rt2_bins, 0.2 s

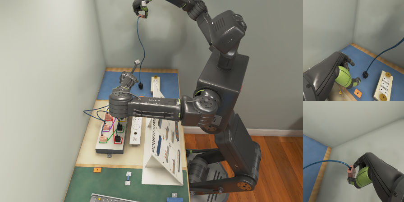R 564 -273 1262, 1 -38 -92, 100 1 0, 17, tips 14 24 124, 15 67 125, 7 45 63, -10 44 56, -23 42 50. L 527 -69 950, -13 -65 -74, -98 19 1, 28, tips 15 -17 124, 15 -76 126, 6 -43 75, -10 -40 66, -21 -39 59. Base. Camera -23 814 1768, 31 -65 -70, -90 -44 1

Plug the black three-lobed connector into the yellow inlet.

0 134 127 126 128 128 128 250 128 128 128 128 128 128 128 128 128 128 128 128 128 128 128 128 128 128 128 128 128 180 128 128 128 128 128 128 128 128 128 128 128 128 128 128 128 128 128 128
